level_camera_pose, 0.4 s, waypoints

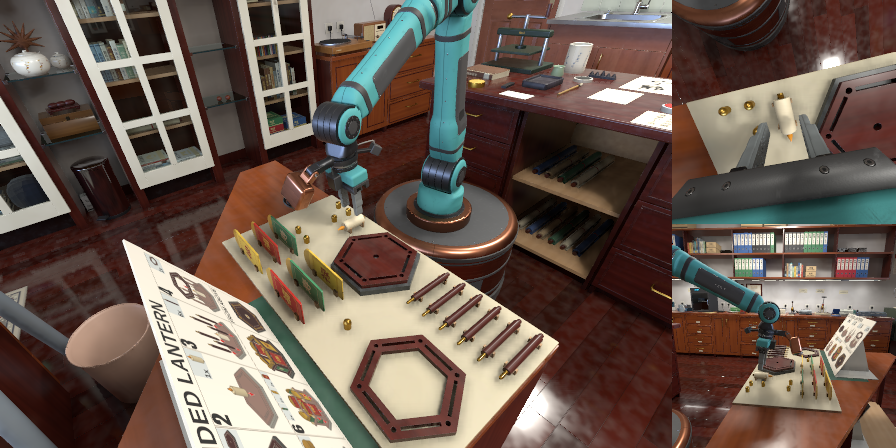R 14 467 724, 12 99 8, 60 0 -80, 42. Base. Camera 546, -3 58 81, 100 5 0
R504617431512599508560500420042 B500500500

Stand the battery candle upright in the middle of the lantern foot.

R504629432511599508560500420042
